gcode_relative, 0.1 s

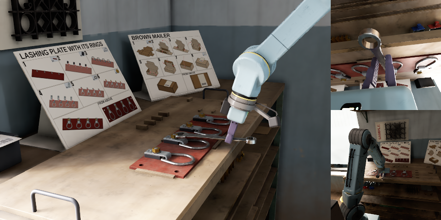R 488 -63 866, 28 3 -96, -11 99 0, 16. Base. Camera 256 816 1187, 41 -87 -26, -91 -42 -2

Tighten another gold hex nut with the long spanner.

G91 G1 X0.3 Y10.5 Z0.0 A-0.1 B0.0 C-4.4 S0.0
